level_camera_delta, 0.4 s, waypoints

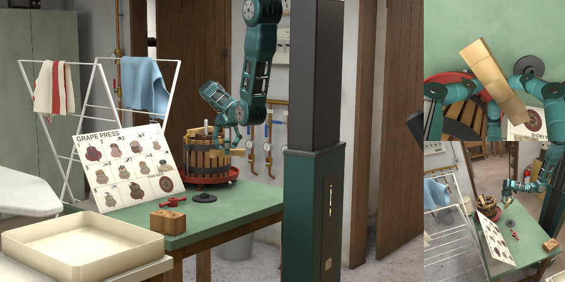R 57 439 2262, 2 100 0, -87 2 -49, 33, tips 0 -24 151, 25 14 152, -19 11 151. Base. Camera 621, 0 18 98, 100 0 0

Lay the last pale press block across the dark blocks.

R466421599499440499485t500503499i489494496m507496497 B500500500
